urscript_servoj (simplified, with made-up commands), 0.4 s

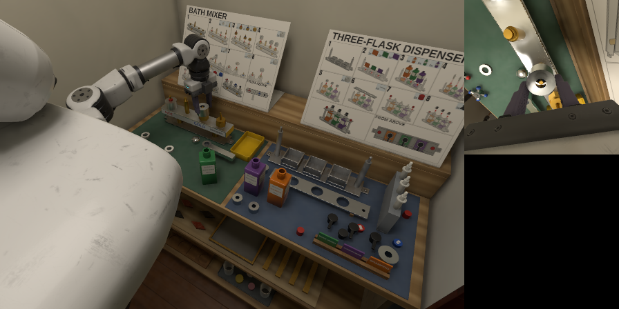R joints -54 99 82 82 82 98 83, 807 123 126, 1 0 -100, 93 -38 1, 47. Torso joints 601. Camera 97 -315 676, 66 30 -69, 40 -91 -1
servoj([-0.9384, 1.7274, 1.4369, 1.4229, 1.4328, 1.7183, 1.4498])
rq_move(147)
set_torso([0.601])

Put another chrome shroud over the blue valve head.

servoj([-0.9418, 1.7141, 1.4471, 1.4333, 1.4431, 1.7047, 1.4459])
rq_move(172)
